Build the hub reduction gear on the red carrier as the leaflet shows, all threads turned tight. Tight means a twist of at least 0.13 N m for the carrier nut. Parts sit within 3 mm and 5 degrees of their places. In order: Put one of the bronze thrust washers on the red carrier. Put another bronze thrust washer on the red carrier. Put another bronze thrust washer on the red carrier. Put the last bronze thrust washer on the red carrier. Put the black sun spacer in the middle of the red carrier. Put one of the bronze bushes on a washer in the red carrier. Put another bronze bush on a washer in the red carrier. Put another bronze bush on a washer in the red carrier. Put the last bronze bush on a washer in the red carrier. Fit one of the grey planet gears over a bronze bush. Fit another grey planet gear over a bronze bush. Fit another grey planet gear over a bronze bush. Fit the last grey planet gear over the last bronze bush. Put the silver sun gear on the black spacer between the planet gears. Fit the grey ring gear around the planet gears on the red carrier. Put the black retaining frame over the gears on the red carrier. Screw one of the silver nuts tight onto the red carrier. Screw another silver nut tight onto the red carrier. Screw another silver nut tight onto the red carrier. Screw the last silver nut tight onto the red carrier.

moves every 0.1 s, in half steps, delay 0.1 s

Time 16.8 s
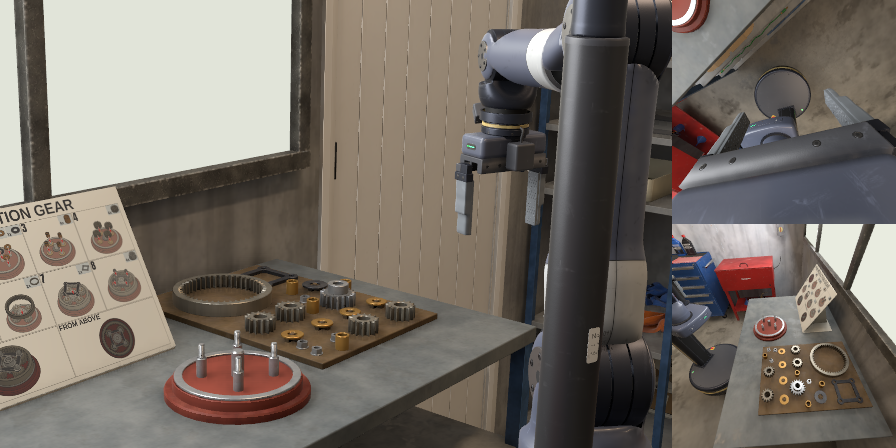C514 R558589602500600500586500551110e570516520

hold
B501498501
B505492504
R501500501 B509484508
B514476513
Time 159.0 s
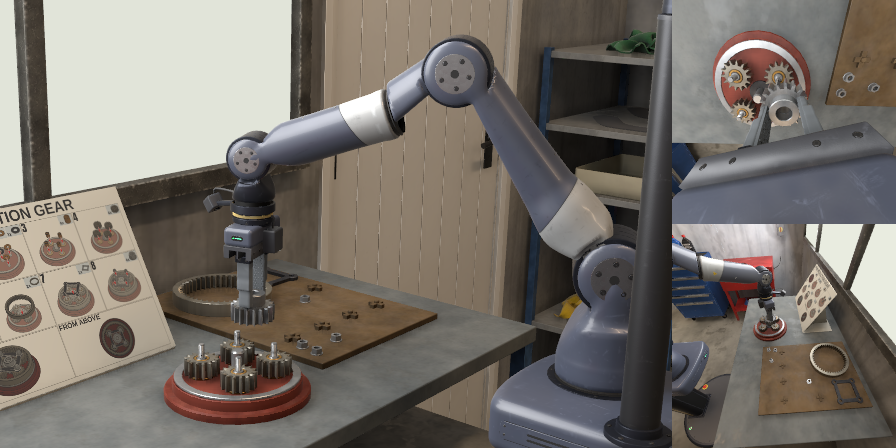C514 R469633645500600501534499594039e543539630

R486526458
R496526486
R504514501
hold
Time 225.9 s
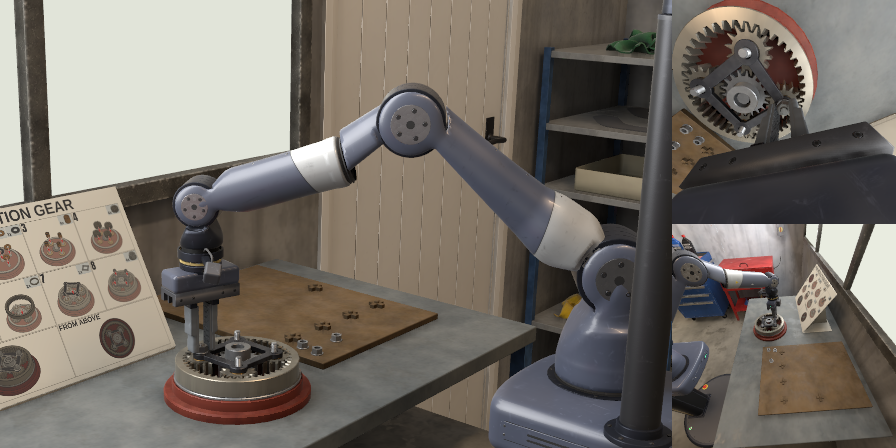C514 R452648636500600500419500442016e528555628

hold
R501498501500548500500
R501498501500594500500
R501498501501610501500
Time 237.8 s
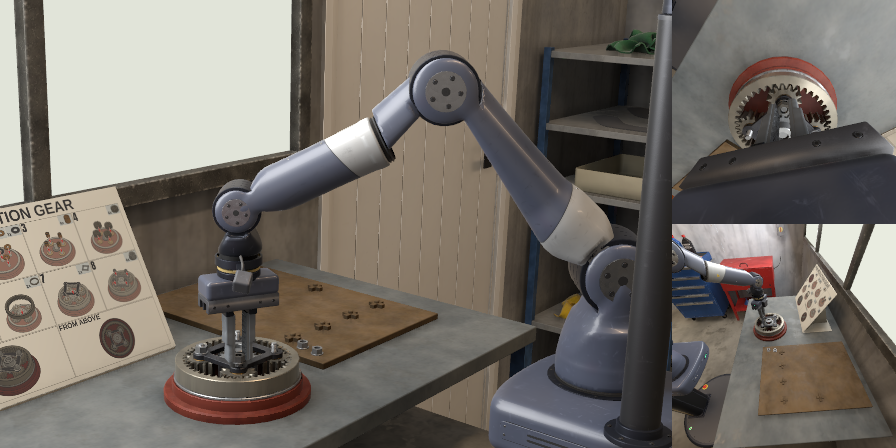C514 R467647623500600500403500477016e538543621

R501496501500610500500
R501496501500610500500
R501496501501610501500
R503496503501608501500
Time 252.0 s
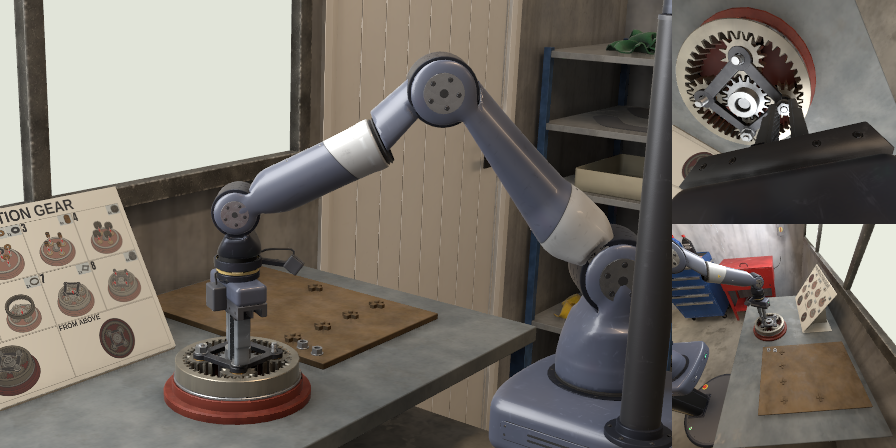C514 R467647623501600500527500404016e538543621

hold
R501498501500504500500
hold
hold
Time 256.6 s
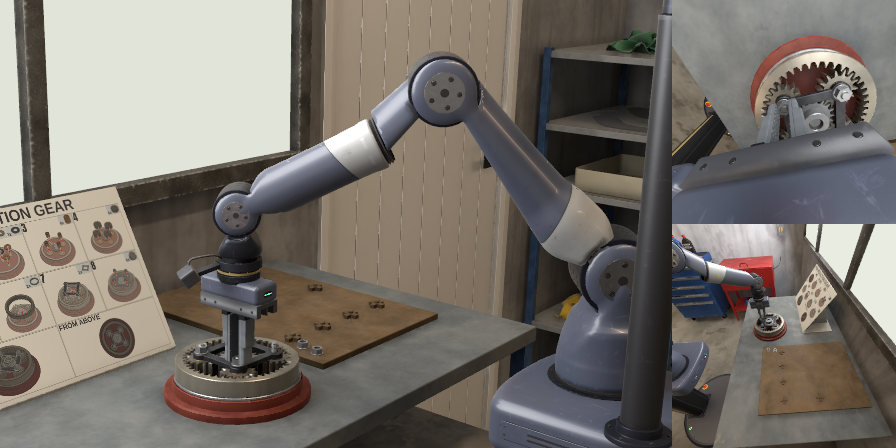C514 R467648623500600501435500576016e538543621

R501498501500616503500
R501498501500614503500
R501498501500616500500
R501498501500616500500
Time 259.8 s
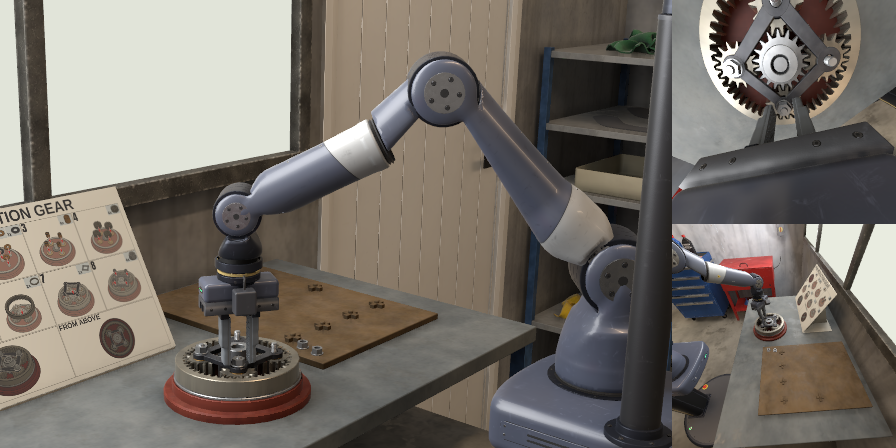C514 R467648624500600501586499552027e538543621

R503498500499384499500
R501498501500384500500
R503498500500384500500
R503498500500382500500
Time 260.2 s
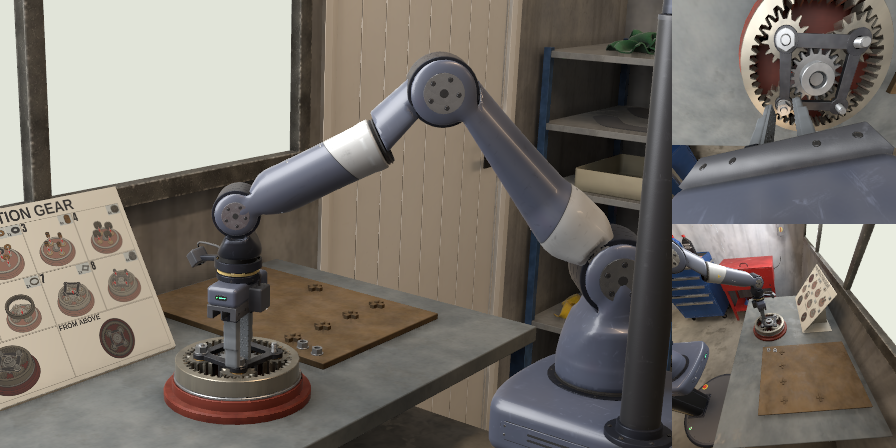C514 R467648624500600501515499599027e538543621

R503498500500382500500
R501498501500382500500
R501498501500382500500
R503498500500382500500
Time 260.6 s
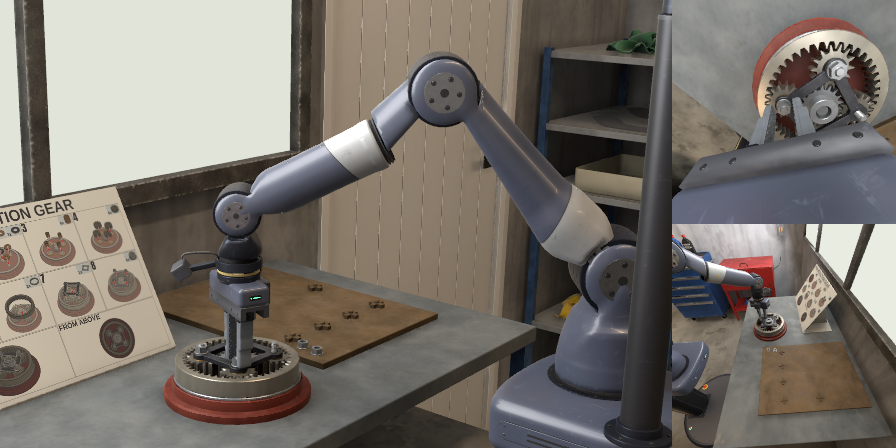C514 R467648624500600501432500574027e538543621

R503498500500384500500
R503498500500384500500
R501498501500384500500
R501498501500384500500
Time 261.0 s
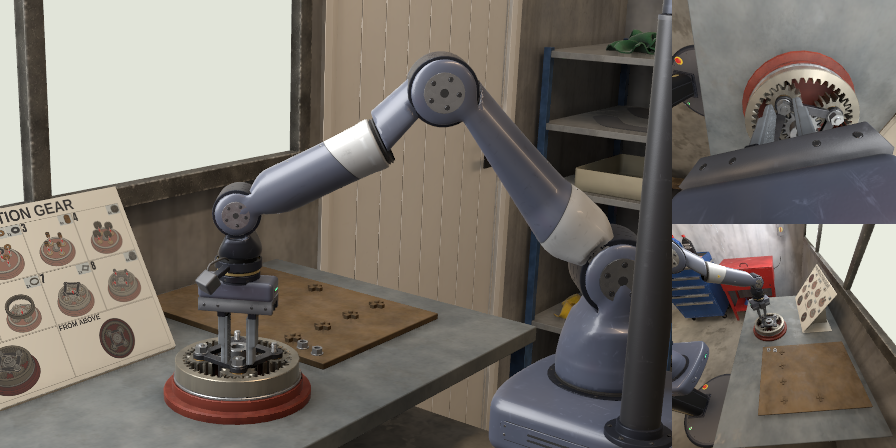C514 R467648623500600500400500494027e538543621

R503500500500392500473
R503500500500432500500
R503498500500476500500
hold
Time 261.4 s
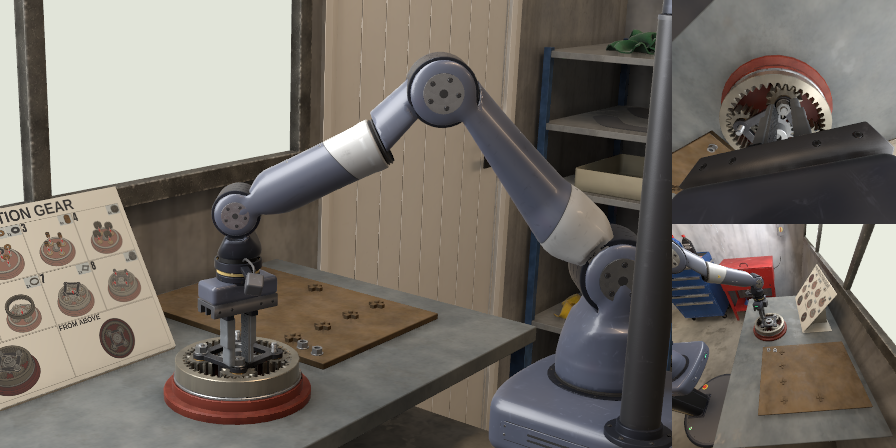C514 R467648623501600500423501436017e538544621

hold
hold
R501498501501548501500
R501498501501596501500
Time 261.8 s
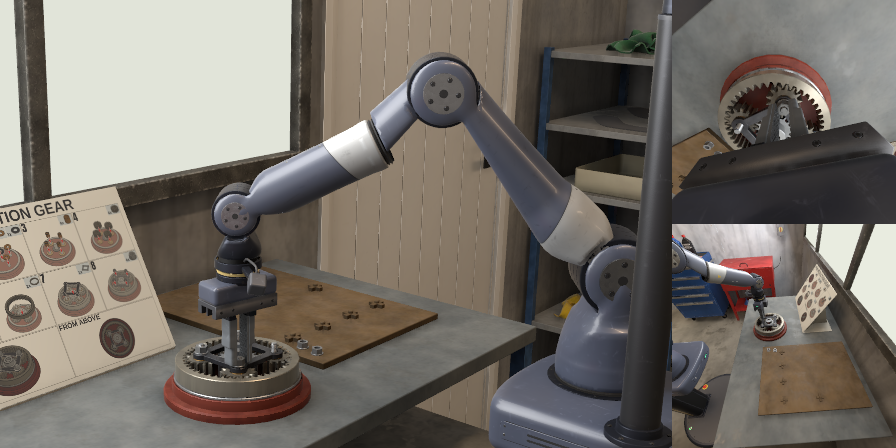C514 R467648623500600500415501447016e538544621

R501498501500612503500
R501498501500612503500
R501498501500612500500
R501498501500610500500
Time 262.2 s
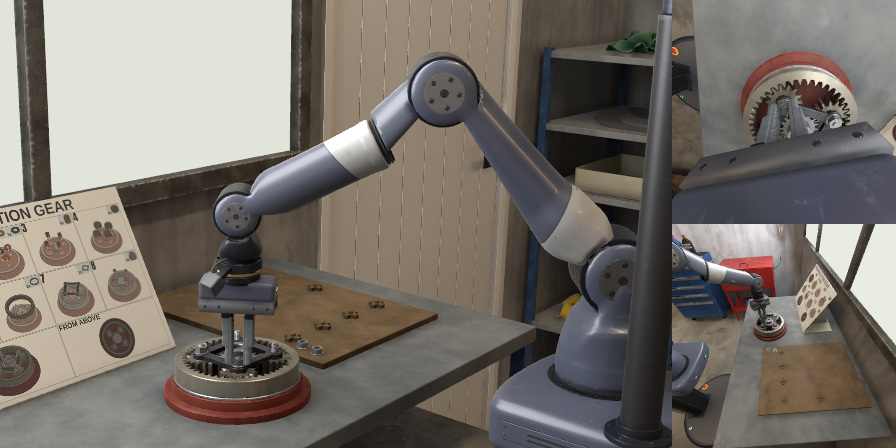C514 R467648623500600501404500528016e538543621

R501498501500612500500
R501498501501612501500
R501498501501612501500
R501498501500612503500
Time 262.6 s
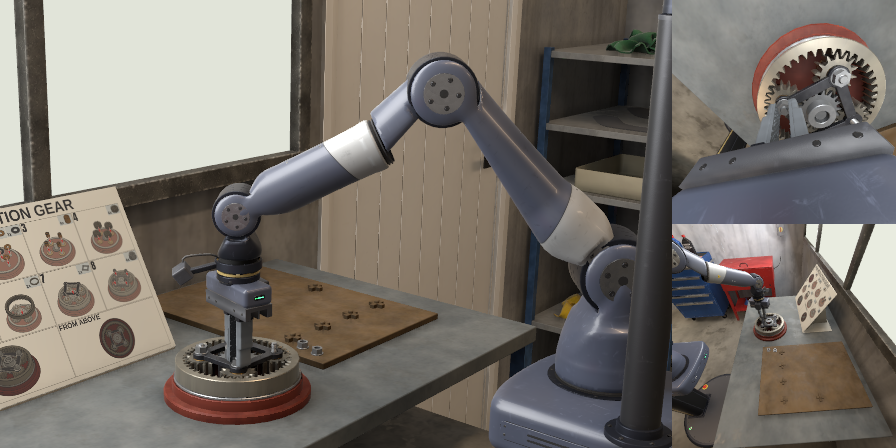C514 R467648623501600501458499591016e538544621

R501498501500612503500
R501498501500612500500
R501498501500612500500
R501498501501610501500
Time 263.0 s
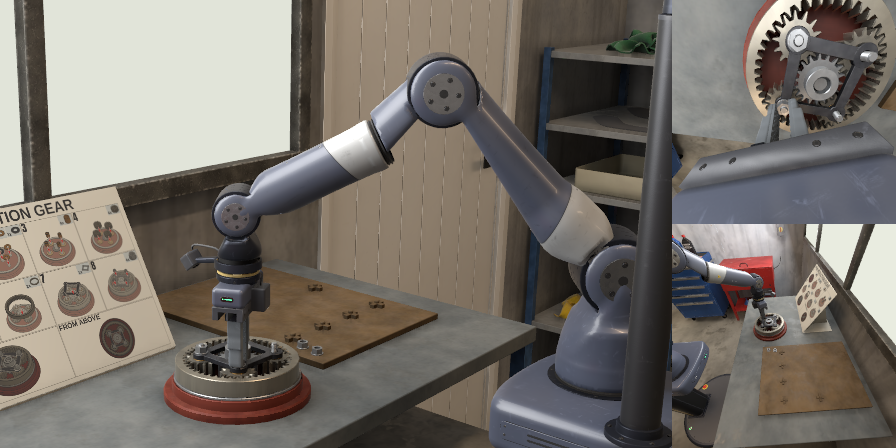C514 R467648623501600501540499592016e538544621

R501498501501612501500
R501498501501612501500
R501498501501610501500
R501498501501608501500
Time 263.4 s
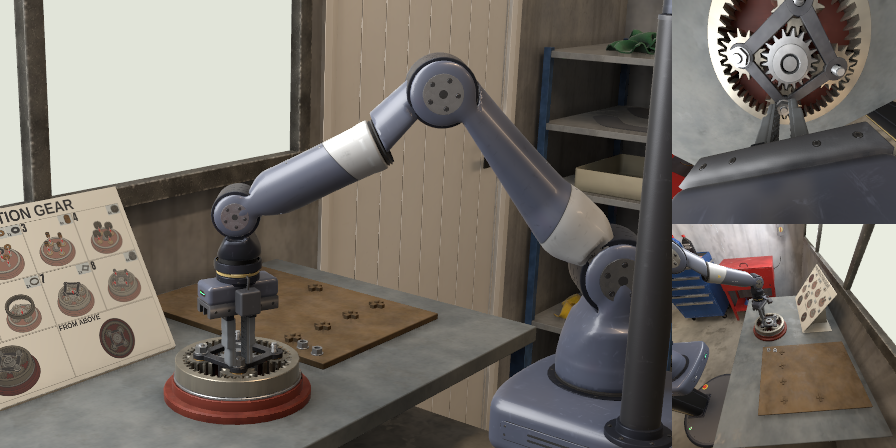C514 R467648623501600501595499531016e538544621

R501498501501594501500
R501498501500576503500
R501498501499562501500
R503498500500550500500
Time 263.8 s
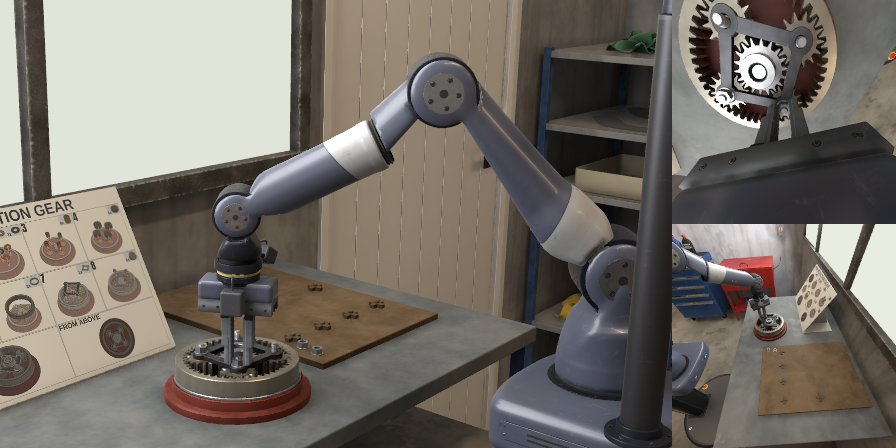C514 R467648624500600501596500473018e538544621

R503498500500530500500
hold
hold
R501498501500502500510
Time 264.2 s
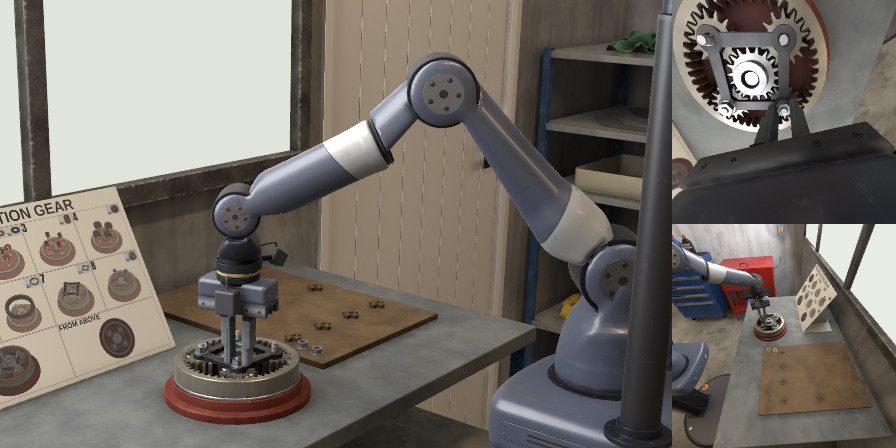C514 R467648623501600501592500462018e538544621

R501498501500502500507
hold
hold
R503498500
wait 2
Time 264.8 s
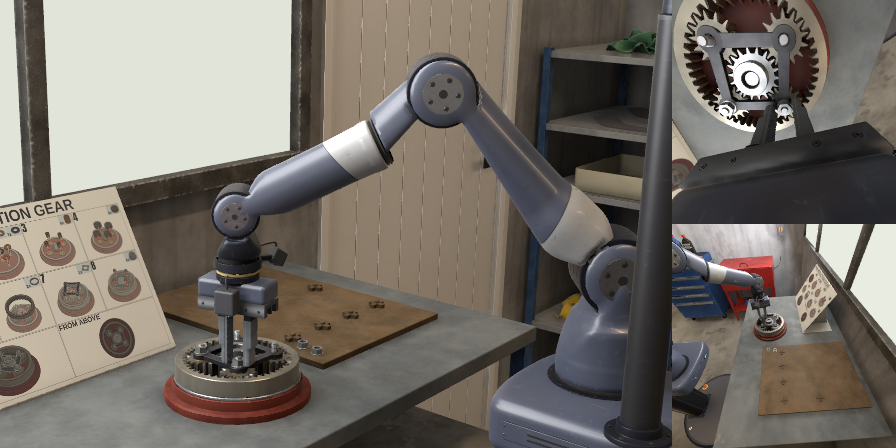C514 R467648624501600501592500461025e538544621

R503478500
R504456504500498500506
R512450519500484500500
R526462540500468500500
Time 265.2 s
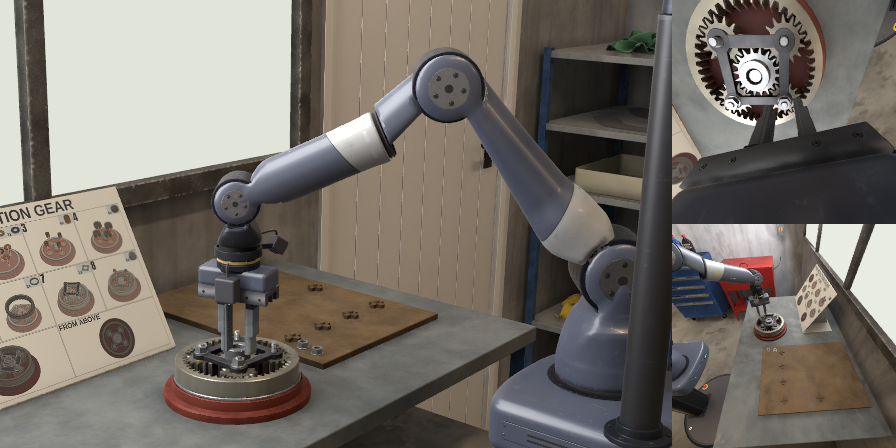C514 R468641625501600501594500465031e541541622

R539486564499450501500
R548512581499436501500
R553522588500428500500
R555524589501426501500
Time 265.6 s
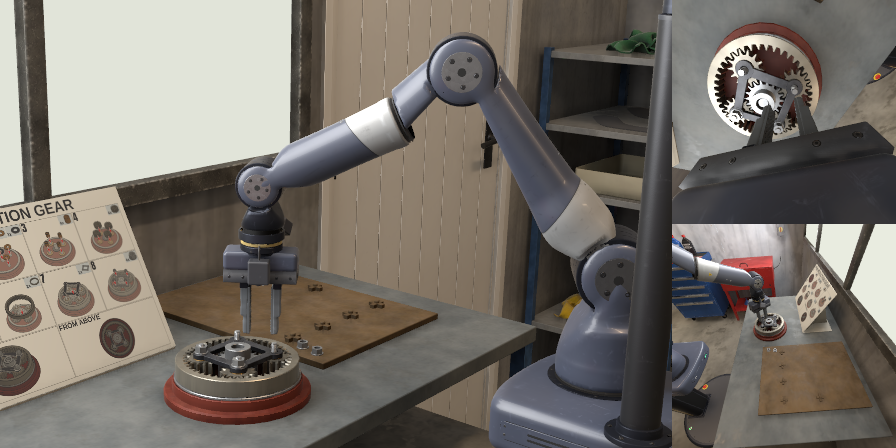C514 R478642641500600500599500510031e547536629

R555524589501428501500
R555524589501426499500
R553522585501428499500
R553524585500430500500
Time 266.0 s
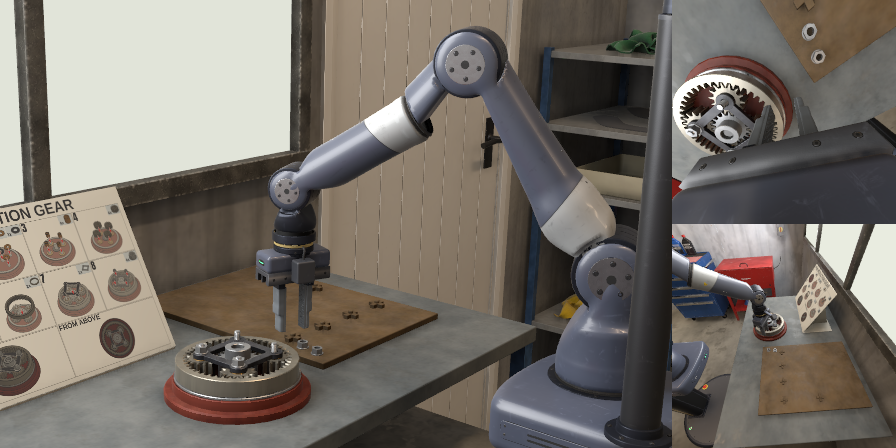C514 R489647660500600500580500561031e550535638

R547522574500440500500
R534524555501454501500
R521528530503472500500
R509530511501490499500
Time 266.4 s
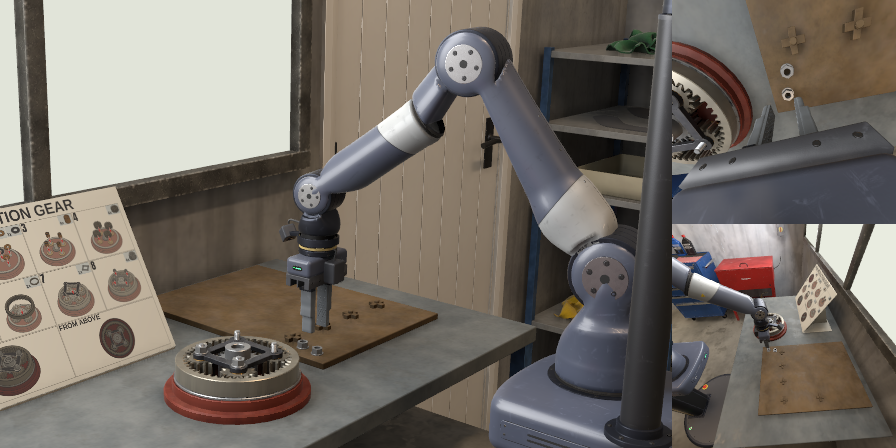C514 R497653673499600500554500584031e551537645

R503518500
hold
R501498499
hold
hold
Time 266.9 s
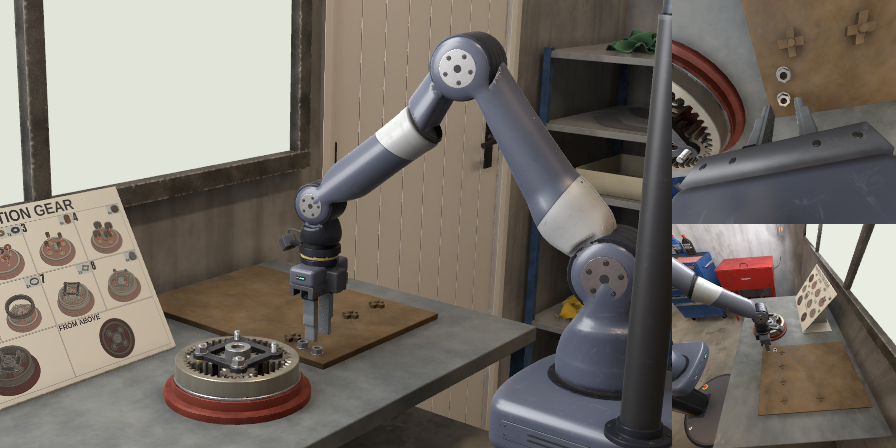C514 R497656673500600500553500585031e550538646

R500516500
R500532500
R501530501
R501520501
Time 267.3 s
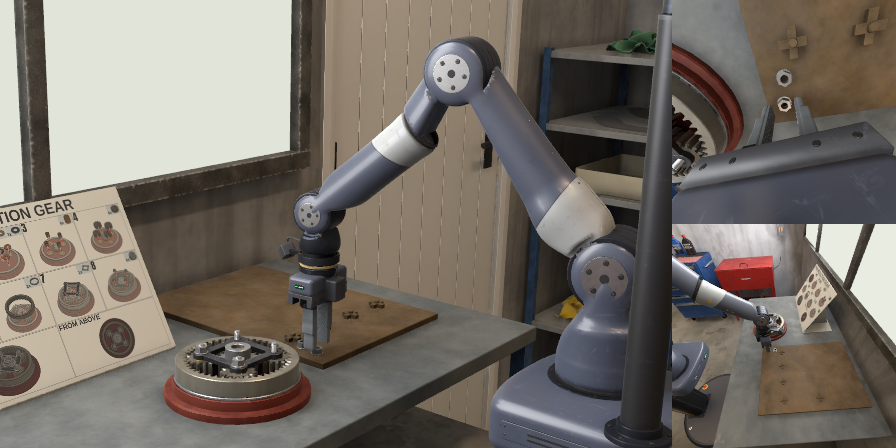C514 R496661673500600500553500585031e547540647

R503510500
hold
hold
R503498500500500500469
hold
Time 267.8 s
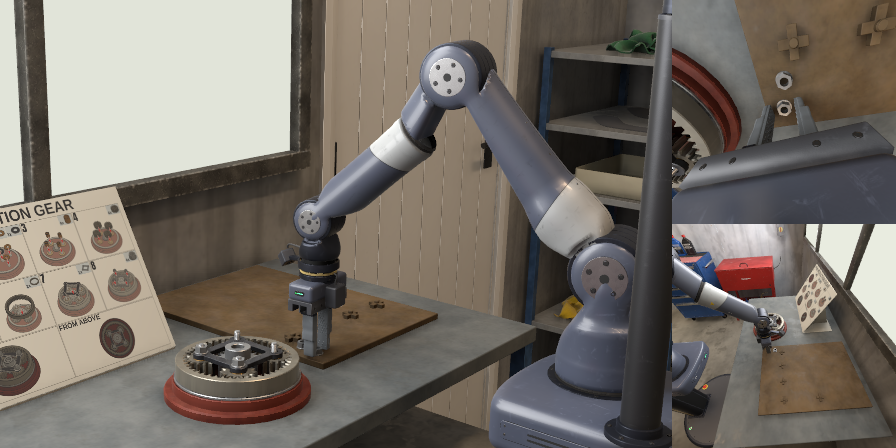C514 R497662673500600500553500585031e547541648

hold
hold
hold
hold
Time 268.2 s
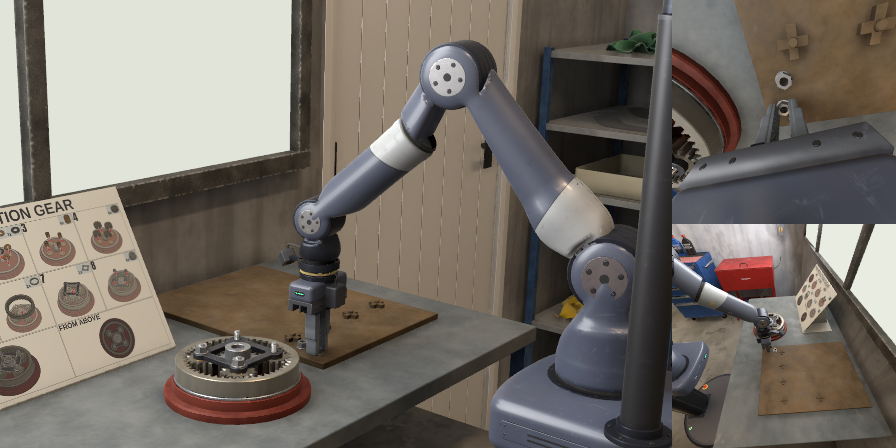C514 R497662673500600500553500585016e547541648

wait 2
R500480500500498500500
R499460499500492500500
R493456493499472501500
R485462487499448501500
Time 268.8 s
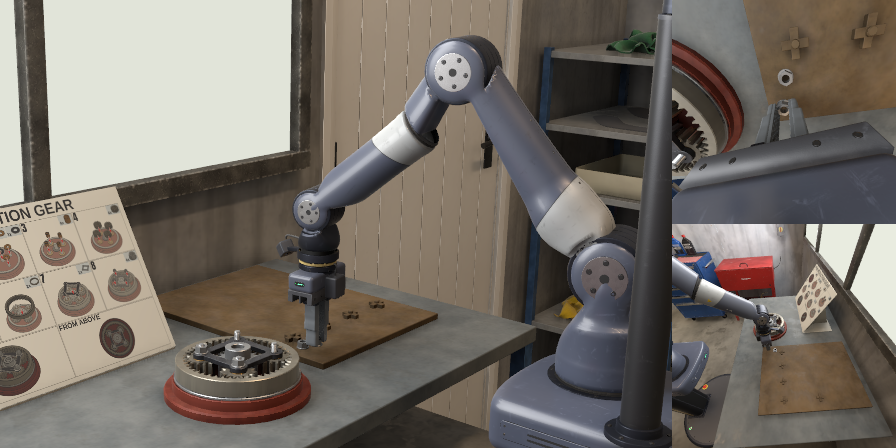C514 R496656672500600500545500590016e549538646

R478472483500432500500
R476480481501426499500
R475484483500424500500
R476486481500422500500
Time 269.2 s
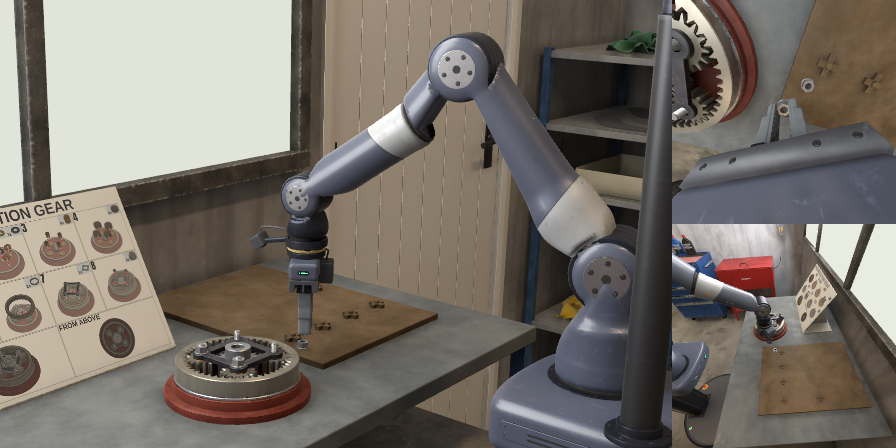C514 R490651668500600500491500600016e549538643

R476486481501422501500
R476484481500422503500
R475484483499424501500
R475484483500422500500
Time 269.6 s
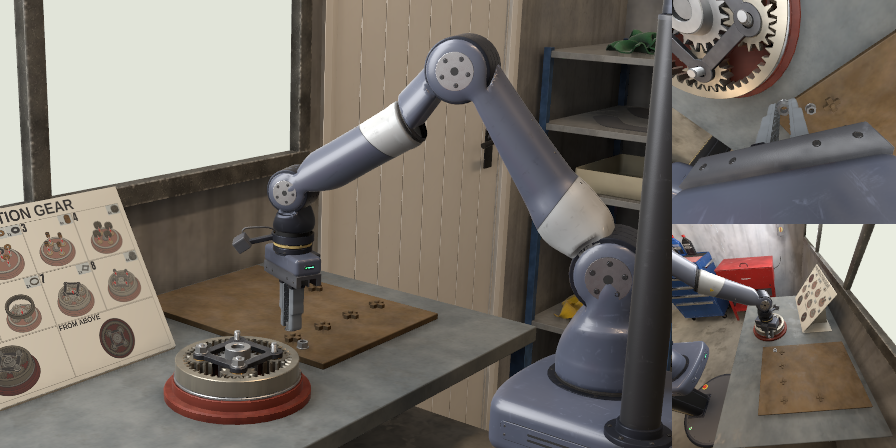C514 R484648664500600500437500578016e547538641

R476484481500422500500
R476484481500424500500
R476484481501422501500
R475484483501422501500
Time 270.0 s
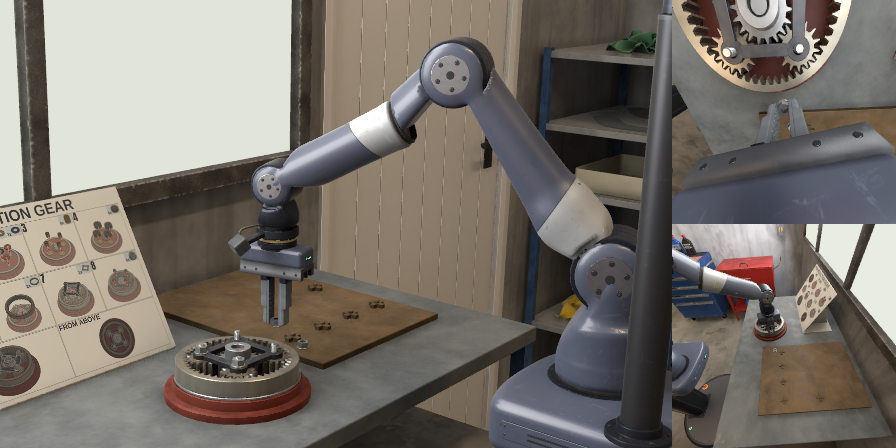C514 R478645660500600500404500528016e545540638

R475484483500424500500
R476484481500422500500
R478484483499422501500
R476484484499422501500
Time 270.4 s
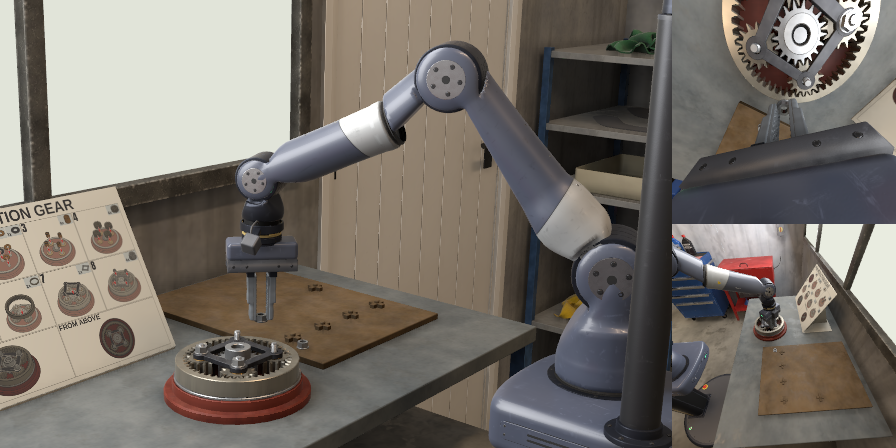C514 R472642656500600500405500470016e543541637

R475484483499422501500
R476484481501424501500
R476488481501424501500
R479496484500430500500
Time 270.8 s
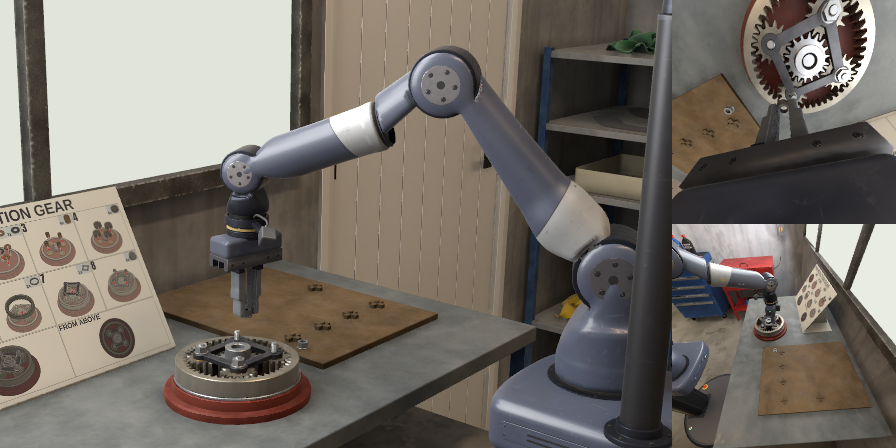C514 R466639652500600500438500422016e540543635

R488512489499456501500
R497524497499482501500
R501518501
hold
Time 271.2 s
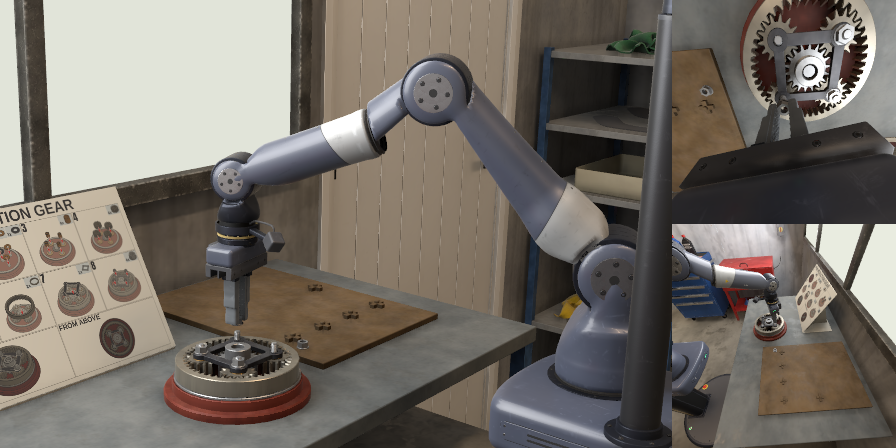C514 R464643651500600499455499411016e538546635

hold
hold
R503498500
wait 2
R504510501501498499500
R506520500
R504520498503500500500
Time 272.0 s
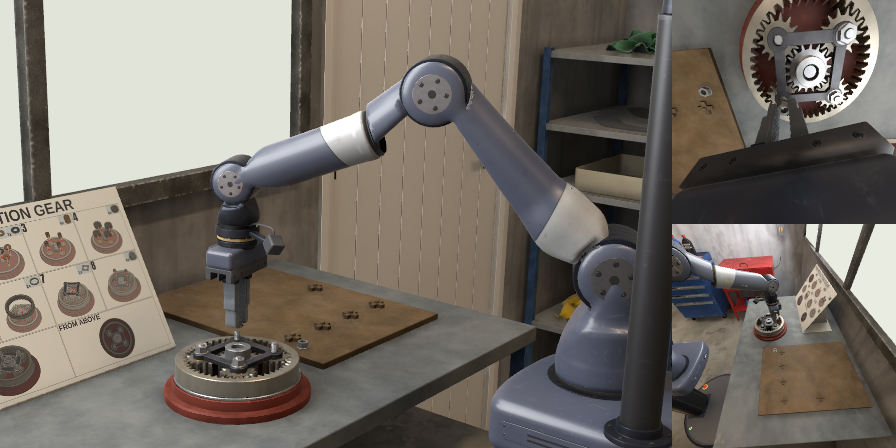C514 R465644651500600500456500410016e537546635

R503512500
R503504500500500500500
hold
hold
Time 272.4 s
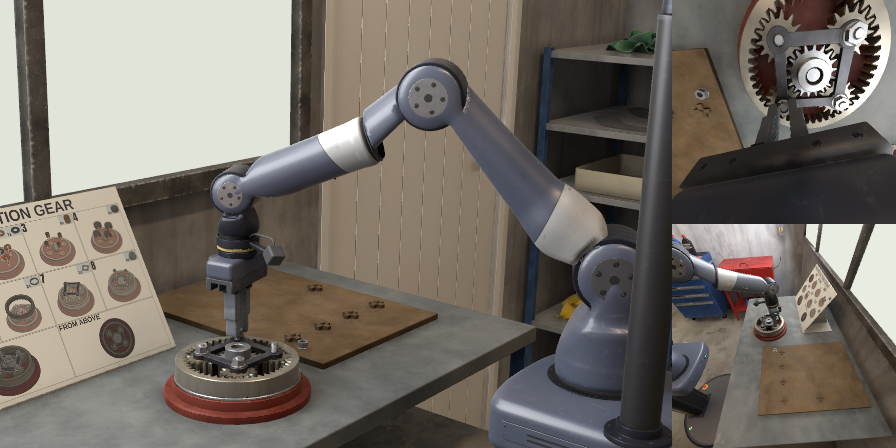C514 R465647651500600501456501410016e536547635

R503498500500546500500
R503496500500592500500
R503496500500610500500
R503496500500608500500
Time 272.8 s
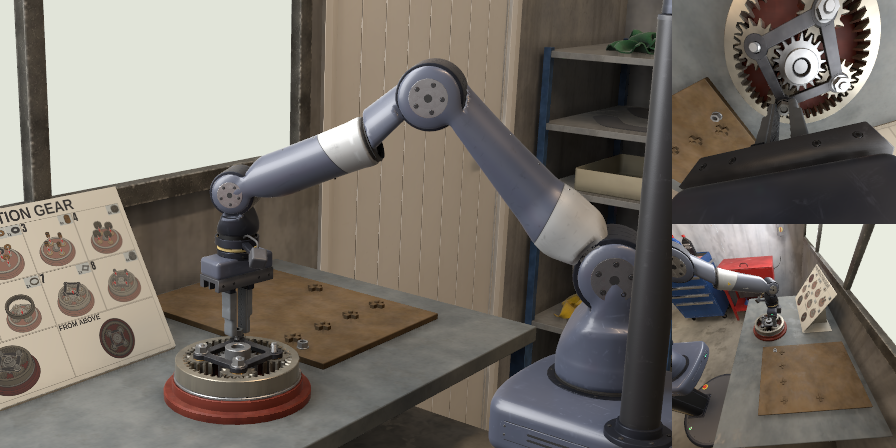C514 R465647651501600501416501446016e536547635

R503496500500610503500
R503496500500610503500
R503496500500612500500
R503496500500610500500
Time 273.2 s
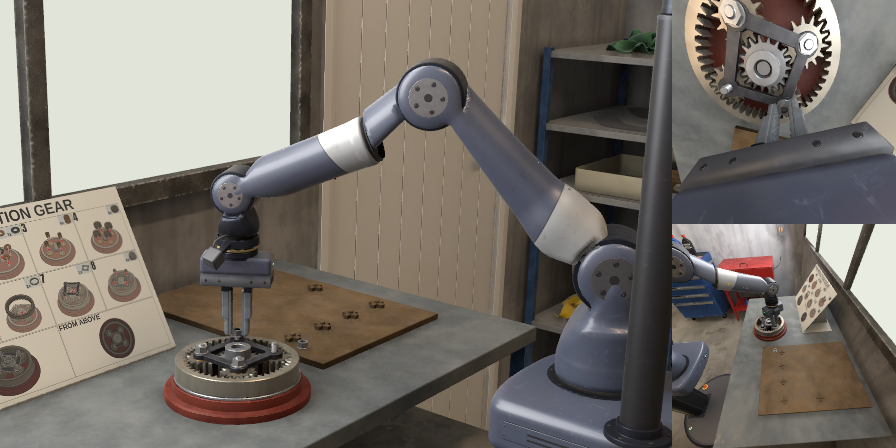C514 R465647651501600501404500527016e536547634

R503496500501610501500
R503496500501610501500
R503496500500608503500
R504496501500608503500
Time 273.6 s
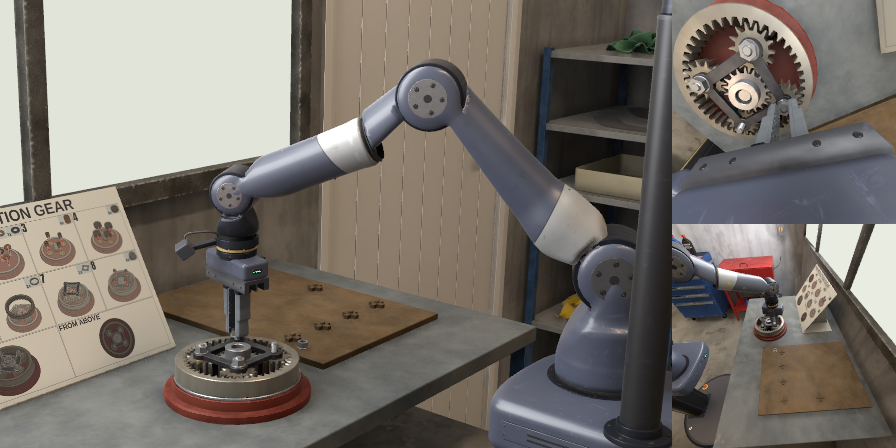C514 R465647651501600501455499589016e536547634

R504496501500612500500
R504496501500612500500
R504496501501610501500
R504496501501608501500
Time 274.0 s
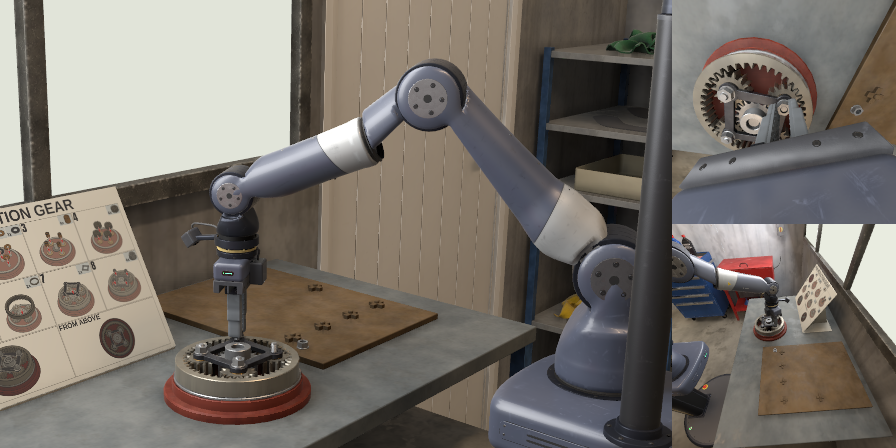C514 R465647651501600501537499593016e536547634

R503496500501608501500
R503496500500610500500
R503496500500612500500
R504496501501610501500
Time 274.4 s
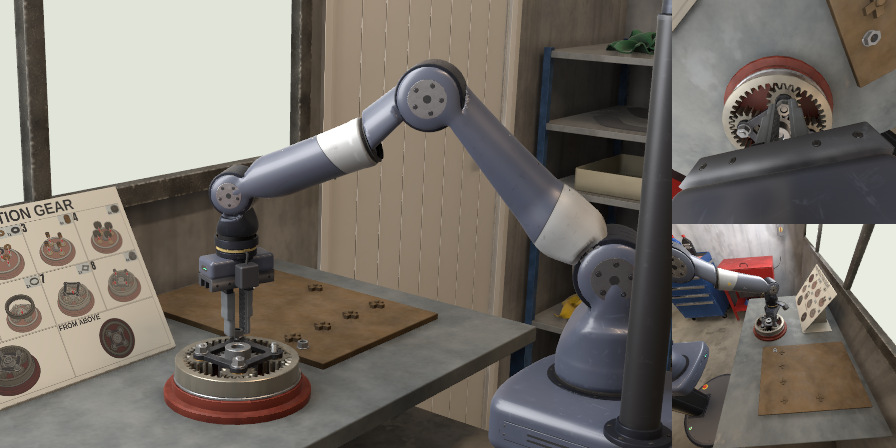C514 R465647651501600501593499536016e536547635

R503496500501610501500
R503496500501610501500
R503496500501610501500
R503496500501610501500
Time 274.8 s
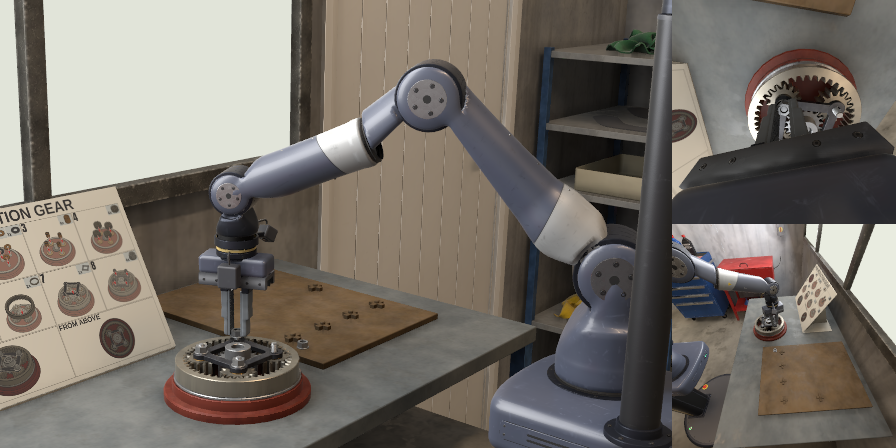C514 R465647651501600501589499454016e536547635

R503496500500608503500
R503496500500608503500
R503496500501610501500
R503496500500604500500
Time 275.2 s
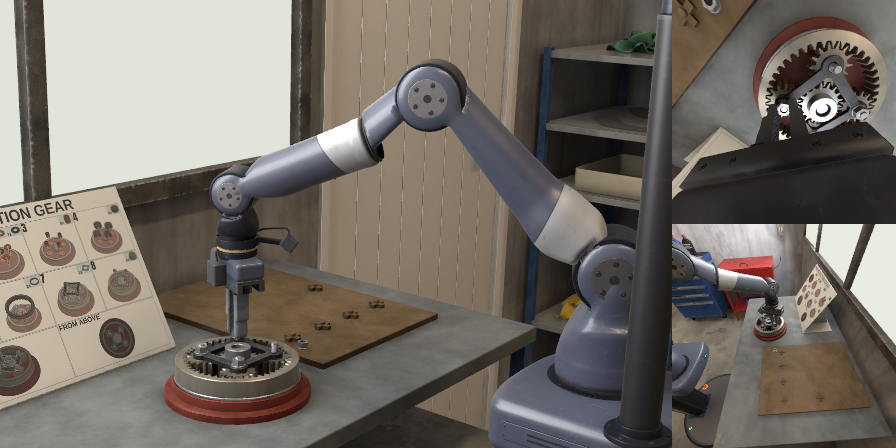C514 R465647651501600501527500404016e536547635

R503496500500564500500
hold
hold
hold
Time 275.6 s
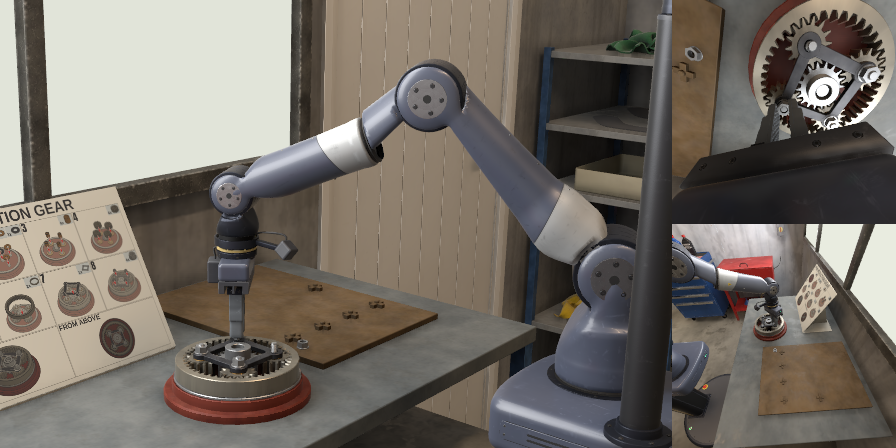C514 R465647651501600500499500400016e536547635

R503498500500490500511
R503498500500476500500
R503498500500456500500
R504500501500436500500
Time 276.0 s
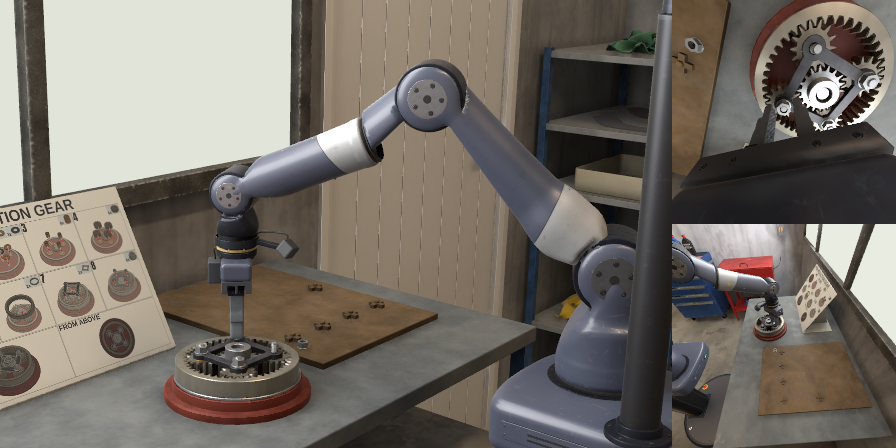C514 R464647651501600500517500402027e536547635

R504500501500414500500
R503498500500394500500
R503496500500386500500
R503498500500384500500
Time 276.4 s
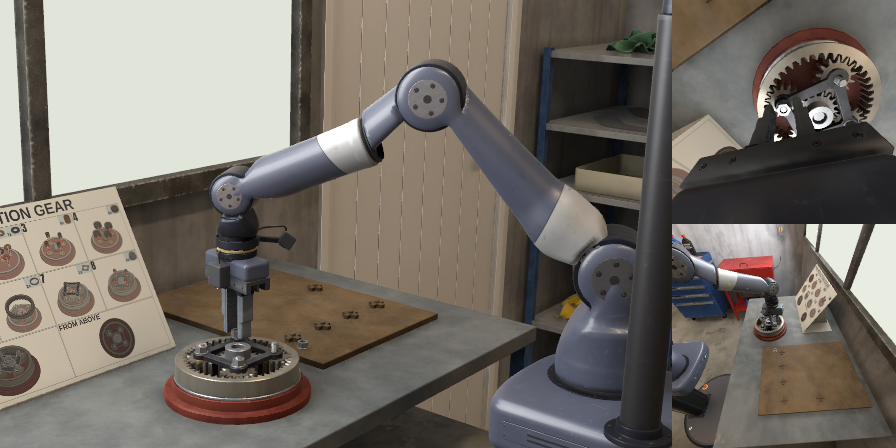C514 R465647651501600501580500440027e536547634

R503498500499382499500
R503498500499382499500
R503498503500384500500
R503498503500384500500
